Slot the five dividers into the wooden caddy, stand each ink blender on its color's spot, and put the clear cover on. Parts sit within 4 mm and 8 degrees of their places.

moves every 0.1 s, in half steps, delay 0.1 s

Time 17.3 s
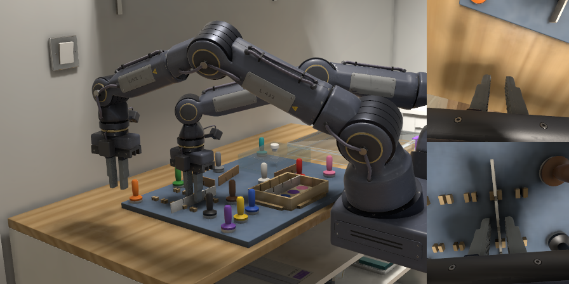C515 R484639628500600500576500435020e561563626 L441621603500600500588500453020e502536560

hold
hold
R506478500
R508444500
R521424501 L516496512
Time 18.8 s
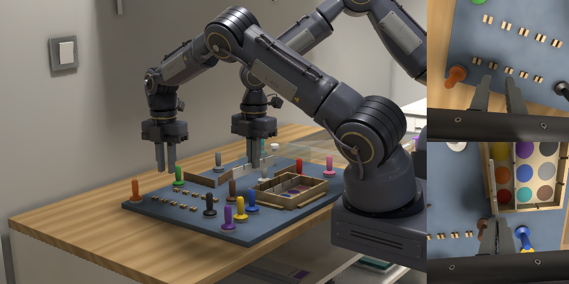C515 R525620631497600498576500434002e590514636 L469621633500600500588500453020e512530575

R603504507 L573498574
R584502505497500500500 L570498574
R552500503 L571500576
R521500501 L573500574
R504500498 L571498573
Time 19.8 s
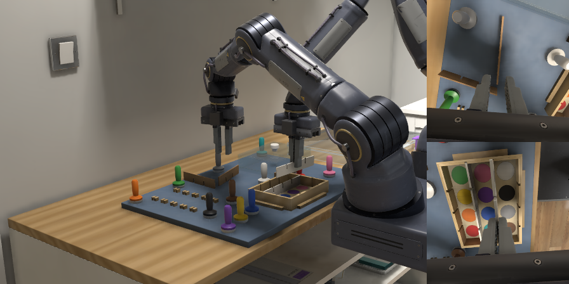C515 R549621633496600496576500434002e605505639 L505621671500600499588500453020e528536601

L501498499
hold
R501502499500500500509
R498520496497500503500
R497540494495500506500
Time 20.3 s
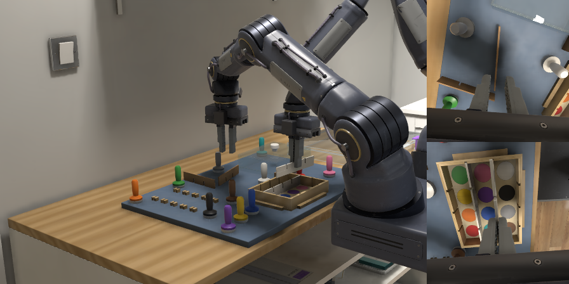C515 R549621633497600496576500434002e605505639 L506621673500600500588500453020e528537602

R498542493
R501530496
R504516501 L501498499
R507506507500500500509
R504502507
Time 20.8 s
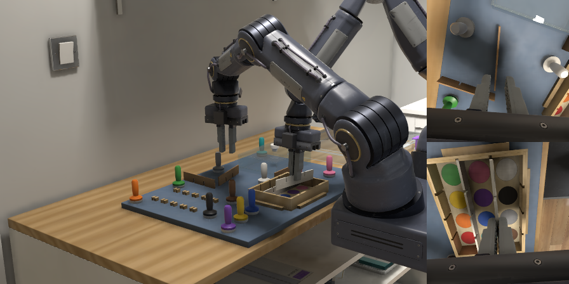C515 R549629632494600493576500434003e599508640 L506621673500600500588500453020e528537602

R502500507
R499500507
R500502506
R502506504506500497509e489506497
R503506503508500494500
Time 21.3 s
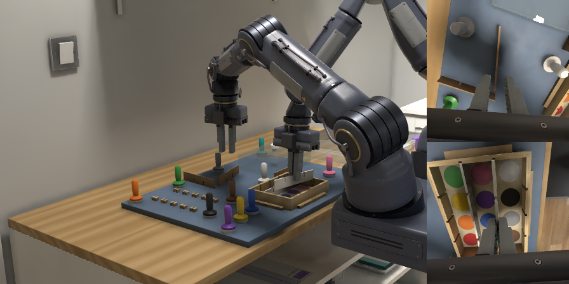C515 R548630634494600493575500434003e599509641 L506621673500600500588500453020e528537602

R504506501508498494500
R507504501507498496500
R507504501504500496500
R508502500
R508502497503500497500
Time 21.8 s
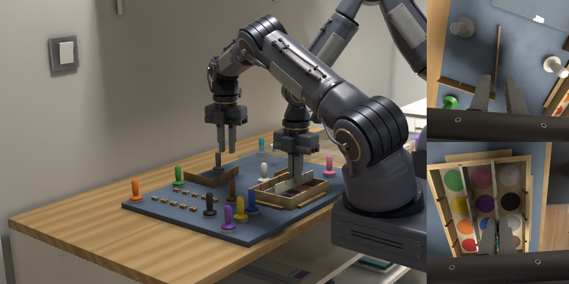C515 R549631634498600498576500434003e597509639 L506621673500600500588500453020e528537602

R508502497
R504504498
R501506499501500499500
R501510499503500497500
R499514499
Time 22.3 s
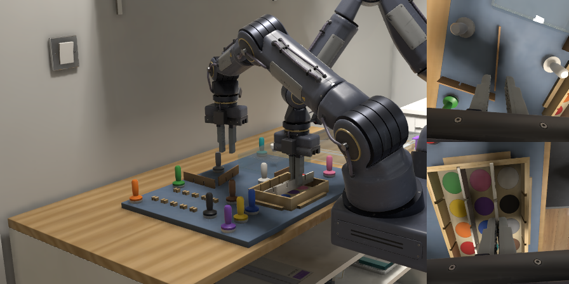C515 R550633634500600500576500435003e595510637 L506621673500600500588500453020e528537602

R499516499
R500520500
R501516499
R501514499
R501508499
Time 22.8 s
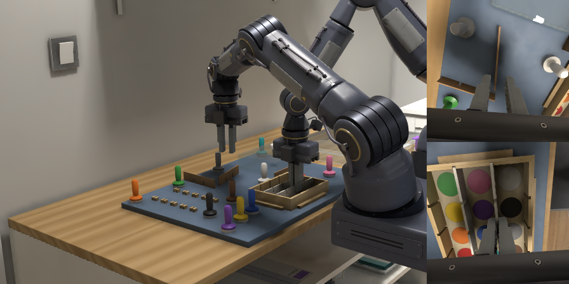C515 R549637634501600501576500435003e592512636 L506621673500600500588500453020e528537602

hold
hold
hold
R501500499499500501511 L502536504500498500500
L502570510
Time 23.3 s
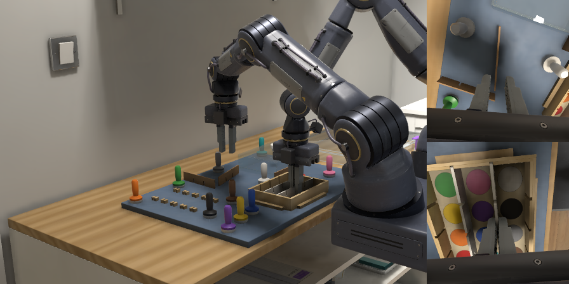C515 R549638634501600501576500435003e591513636 L506621673500600500588500453020e528537602

L503576508500498500500
L502558504
L501538499
L500526497
hold
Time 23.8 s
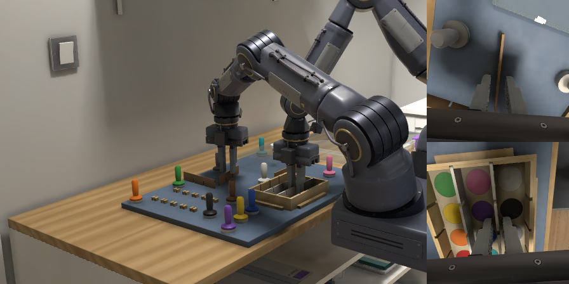C515 R549638634500600500576500435014e591513637 L506637675500600500589500454020e527546606

L501502499
hold
R501498499 L503498500500500500480
hold
hold
hold
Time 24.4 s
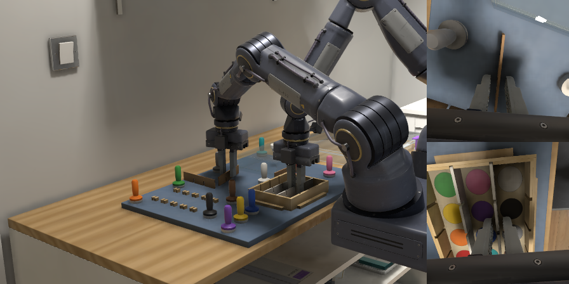C515 R549638634500600500576500435014e591513637 L506639675500600500589500454015e527547606

hold
hold
R506476505 L501480496
R516438515 L500444492
R529420533500500500497 L498424479500492500500
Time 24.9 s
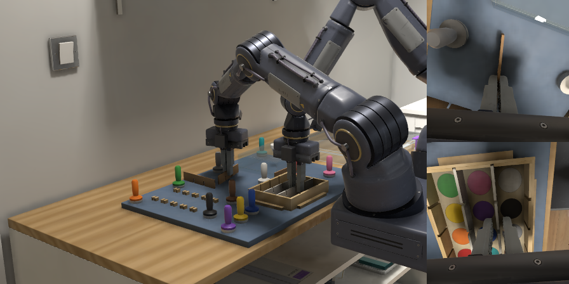C515 R550635635500600500576500434014e592512637 L506636674500600500589500454002e527546606

R542432551500500500497 L497432459500476500500
R547452569 L493452444499464499500
R540468580 L493466435496460499500
R527482588 L494474428496460499500
R503492590 L501480426497460500500
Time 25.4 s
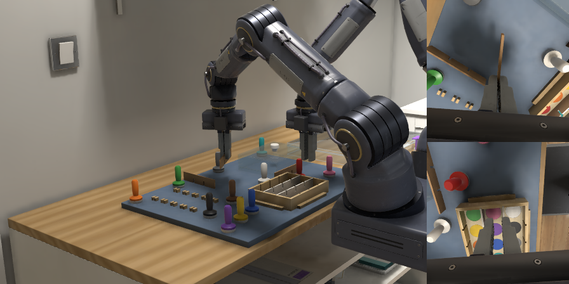C515 R560621651500600500576500435011e611503644 L505622662500600499598499479002e527531596

R480496588e493524543 L505486425497460500500
R460500583e477532542 L514492427499460499500
R451502575e467536535 L525494430499460499500
R451502561e465534528 L535498434496460499500
R466502539 L548500441496460499500e518468470
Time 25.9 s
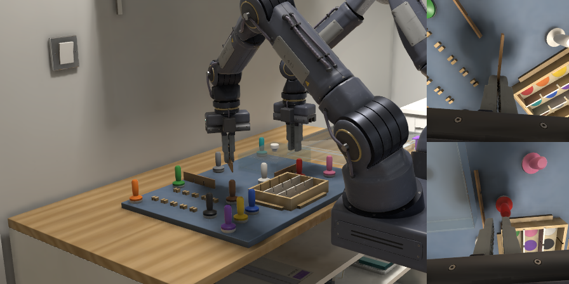C515 R552621673500600500575499434011e609509655 L508619643502600498599499516002e529518584

R484500520501502501500 L558500447497460500500
R497498503 L565500460497462500500
L568500468499460499500
L570502475499460499500
L573502478496460499500
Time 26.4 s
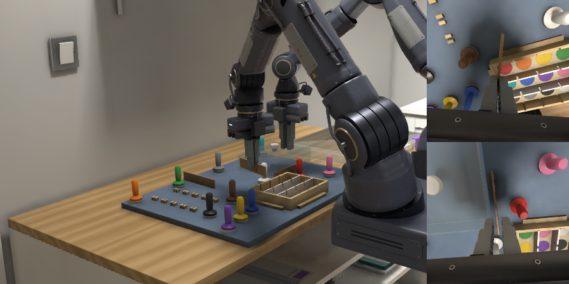C515 R548621677500600500575500434011e606512657 L524620631503600496586499551002e537509578

L570502481496460499500
L562500484499460499500
L544500489499468499500
hold
L504500498
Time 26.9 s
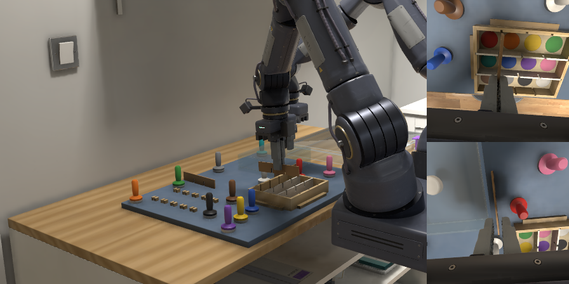C515 R548621677500600500575500434011e606512657 L539621628506600495566500575002e545505577

L501498499500500500500
hold
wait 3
R500498497
hold
hold
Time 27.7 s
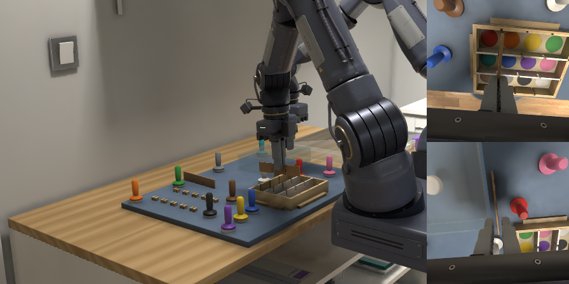C515 R548621677500600500575500434011e606512657 L539621628506600495566500576002e546505578

hold
L503522497496500496509
L507544496494500492500
L506544497496500493500
L503528500
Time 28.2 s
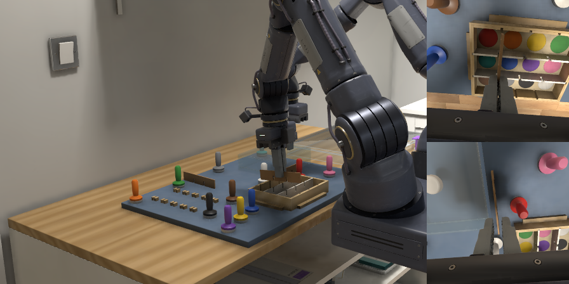C515 R548621677500600500575500434011e606512657 L539627628509599492566500576002e544508581

L499514501500500500500
L494506503
L493502502500500500509
L496500499
L494500497
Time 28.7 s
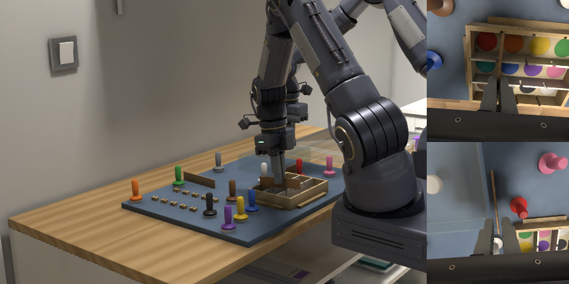C515 R548621677500600500575500434011e606512657 L539630628510599491566500575003e542510585

L494500497502498504500
L494504497506498508500
L494508500510500512509
L494508503509500511500
L500504503506498508500
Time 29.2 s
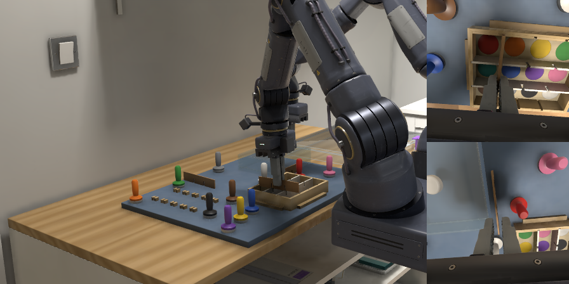C515 R548621677500600500575500434011e606512657 L538631628505600496566500575003e543510584

L500502503504498504500
L502502504503500503500
L502502504503500503500
L504500504
L503502500503500503500
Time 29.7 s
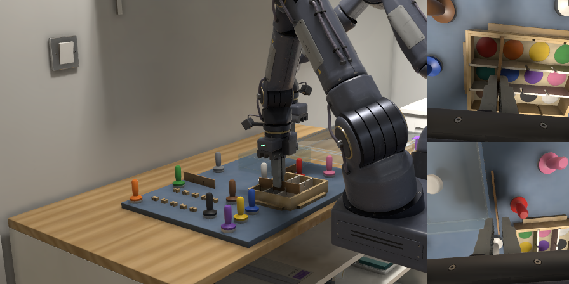C515 R548621677500600500575500434011e606512657 L538632629501600498565500576003e545509585

L503504497503500503500
L503510497503500503500
L503514497
L501518499
L501520499
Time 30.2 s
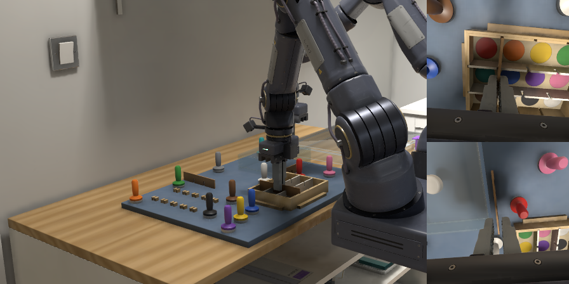C515 R548621677500600500575500434011e606512657 L538634629499600500565500576003e547509586

L501518499
L501514499
hold
hold
hold
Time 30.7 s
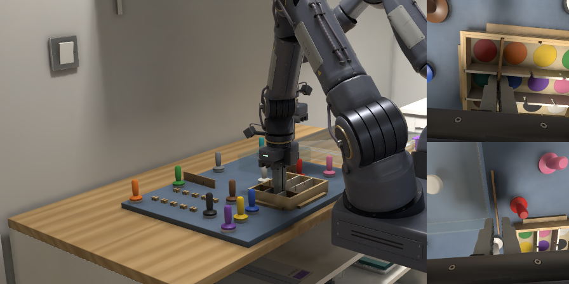C515 R548621677500600500575500434011e606512657 L538638629500600500565500576003e546512589

L501500499500500500511
hold
hold
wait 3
R500498497500500500503 L500476497
L499432499
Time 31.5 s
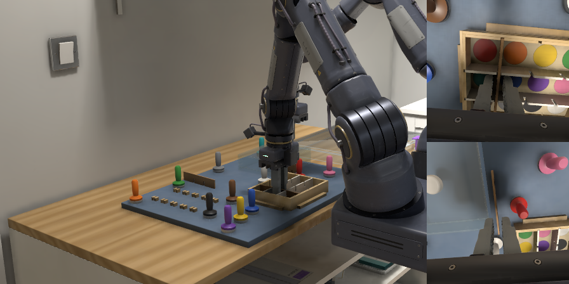C515 R548621677500600500575500434011e606512657 L538638628500600500565500576014e546512589

L483410503500502500506
L452414510
L421442519499502499500
R500500500 L405474528499504499500
R499500499 L399494537500504500500
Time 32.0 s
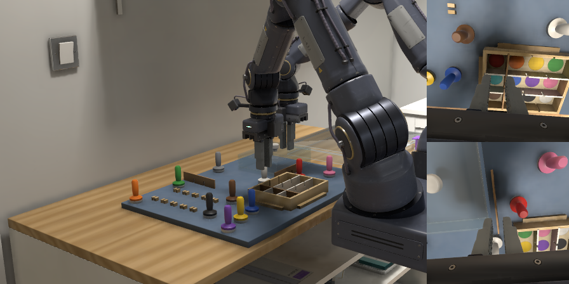C515 R548621677500600500575500434014e605512657 L526620632500600500566500575020e544506578

R494500497 L399502545501504501500
R493498496 L405502556501504501500
L414502567
L426504578500504500500
R501500499 L435504587
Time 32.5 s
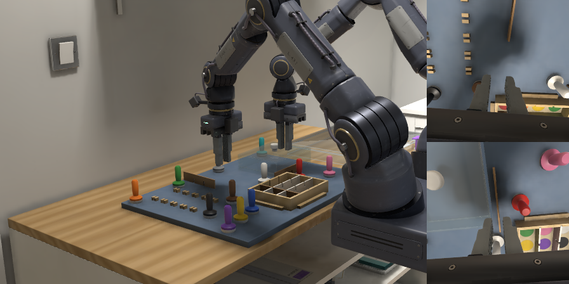C515 R547621677500600500575500434014e605513656 L501620647500600500569500572020e533517586

L443502584501504501500
L453500576
L469500553501502501500
L487500526501502501500
hold
